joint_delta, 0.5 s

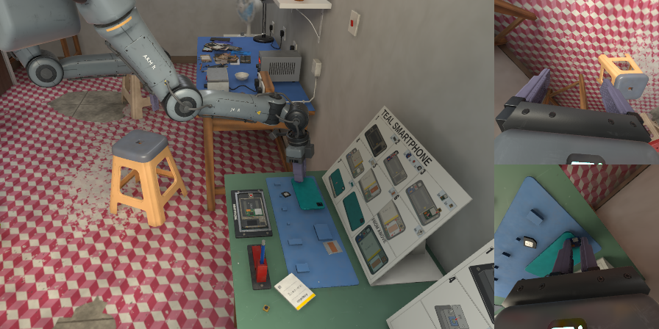R joints 22 8 30 56 35 -69 17, 463 -549 26, 2 -17 -99, 99 13 0, 18. L joints 12 -6 -25 79 -4 -92 30, 462 38 81, 0 0 -100, 0 100 0, 94. Torso joints 608. Base. Camera -414 -901 721, 69 44 -58, 55 -83 3

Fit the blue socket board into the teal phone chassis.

R500500500501500500500496 B500500500
